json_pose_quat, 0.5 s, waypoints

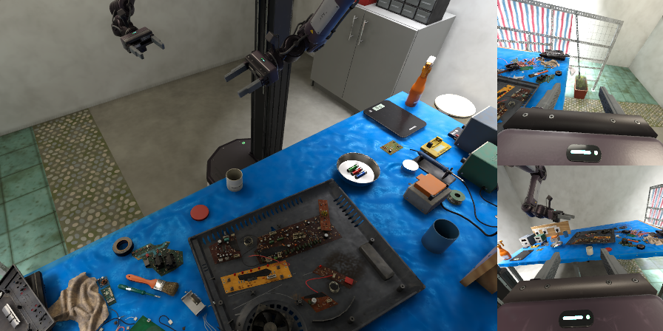R 394 -69 1050, -16 98 -8, 98 15 -10, 78. L 282 332 1075, 95 -8 -32, -6 -99 9, 74. Camera 694 1017 1569, -38 -57 -73, -83 56 0
{"right": {"position": [0.394, -0.069, 1.050], "rotation": [0.539, -0.504, -0.533, -0.414], "gripper": 0.078}, "left": {"position": [0.282, 0.332, 1.075], "rotation": [0.054, 0.811, 0.003, 0.582], "gripper": 0.074}}

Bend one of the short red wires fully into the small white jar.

{"right": {"position": [0.383, 0.021, 1.071], "rotation": [0.504, -0.537, -0.523, -0.429]}, "left": {"position": [0.313, 0.411, 1.067], "rotation": [0.006, 0.875, 0.069, 0.480], "gripper": 0.017}}
